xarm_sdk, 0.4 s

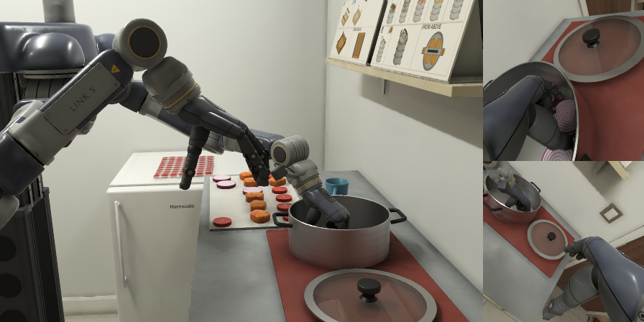R 358 -333 271, 0 0 -100, 99 17 0, 96, tips 15 -12 123, 21 106 124, 4 106 125, -13 107 122, -28 104 102. L 576 -96 28, -10 -14 -98, -82 58 0, 46, tips 15 -5 124, 15 -88 126, 6 -44 74, -10 -41 65, -22 -40 59. Base. Camera 358 -1072 490, 4 97 -25, 100 -5 -2
right.set_servo_cartesian([357.9, -333.3, 271.3, 179.9, 0.0, 99.9])
right.set_gripper_position(850)
right.move_thumb(15.0, -12.0, 123.1)
right.move_index(21.1, 105.7, 124.2)
right.move_middle(4.0, 106.3, 125.3)
right.move_ring(-12.5, 106.7, 121.6)
right.move_little(-28.1, 104.4, 102.2)
left.set_servo_cartesian([576.3, -95.6, 27.8, 180.0, -10.1, -125.1])
left.set_gripper_position(406)
left.move_thumb(15.3, -4.9, 124.4)
left.move_index(14.8, -87.9, 125.7)
left.move_middle(6.2, -43.6, 74.3)
left.move_ring(-10.3, -40.9, 65.1)
left.move_little(-22.0, -40.0, 58.8)
base.move(0.0, 0.0, 0.0)

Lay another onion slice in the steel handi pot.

right.set_servo_cartesian([357.8, -333.2, 271.3, 179.9, 0.0, 99.9])
right.move_thumb(14.9, -12.0, 123.1)
left.set_servo_cartesian([576.3, -94.0, 34.8, 180.0, -10.1, -125.1])
left.set_gripper_position(408)
left.move_thumb(15.2, -5.6, 124.4)
left.move_index(14.9, -87.8, 125.7)
left.move_middle(6.2, -43.4, 73.6)
left.move_ring(-10.3, -40.1, 65.4)
left.move_little(-21.0, -39.0, 59.6)
